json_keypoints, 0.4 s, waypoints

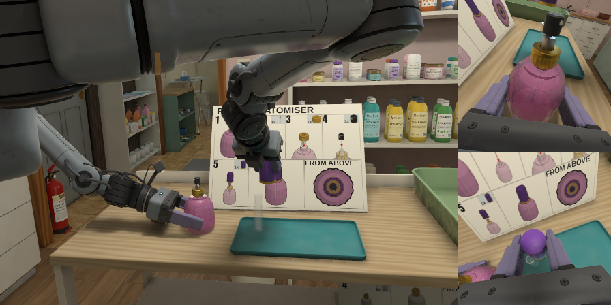R 607 -44 163, 69 29 -67, 40 -92 0, 37. L 510 86 35, 57 -76 -31, -80 -60 0, 75. Base. Camera -92 -607 420, 69 68 -24, 69 -72 -4
{"right": {"points": [524.4, -78.8, 243.2, 595.6, -17.6, 163.3, 617.9, -69.6, 163.5]}, "left": {"points": [441.3, 177.2, 71.7, 472.1, 57.5, 34.5, 547.9, 114.6, 34.7]}, "base": [0.0, 0.0, 0.000]}

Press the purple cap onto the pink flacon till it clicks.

{"right": {"points": [464.4, -2.5, 273.9, 522.5, 69.4, 193.8, 550.3, 31.9, 194.0]}, "left": {"points": [441.4, 177.3, 71.8, 476.2, 60.6, 34.5, 544.0, 111.8, 34.7]}, "base": [0.1, 0.3, 0.000]}
